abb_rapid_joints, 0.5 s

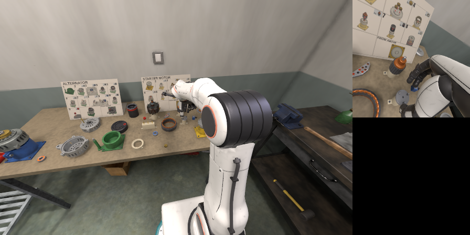R joints -2 12 103 -47 46 47, 682 -39 103, -1 0 -100, 82 -57 -1, 59, tips 22 26 176, 33 107 178, 9 107 177, -14 57 94, -30 56 84. Torso joints 430. Base. Camera 25 142 655, 74 -13 -66, -17 -98 0
MoveAbsJ [-2.1,12.5,103.1,-46.6,45.5,47.2], vmax, fine, tool0;
g_MoveTo 59.5;
Set_thumb [21.6,26.2,176.3];
Set_index [33.5,106.9,178.0];
Set_middle [8.6,107.1,177.4];
Set_ring [-14.0,57.3,93.9];
Set_little [-30.4,55.8,84.3];
Set_torso [430.0];
Set_base [0.0,0.0,0.0];

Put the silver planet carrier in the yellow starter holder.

MoveAbsJ [-2.2,13.2,104.2,-47.7,44.2,49.9], vmax, fine, tool0;
g_MoveTo 59.8;
Set_thumb [21.6,25.8,176.3];
Set_index [33.5,107.1,178.1];
Set_middle [8.6,107.2,177.5];
Set_ring [-14.1,57.3,93.4];
Set_little [-30.0,55.9,84.3];
